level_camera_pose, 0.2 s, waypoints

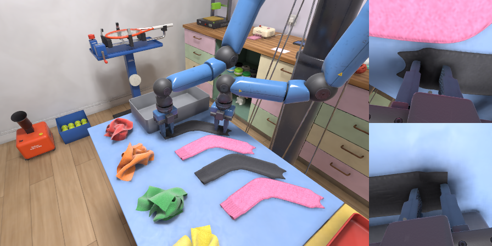R -97 593 697, -1 100 -1, -83 -1 -55, 30. L 149 593 713, 0 100 0, -90 0 44, 30. Base. Camera 607, -2 62 79, 100 3 0
R476648424499600499417499445030 L537648428500600500410500544030 B500500500

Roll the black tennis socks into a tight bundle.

R476649424500600500417500445030 L537649428500600500410500544030
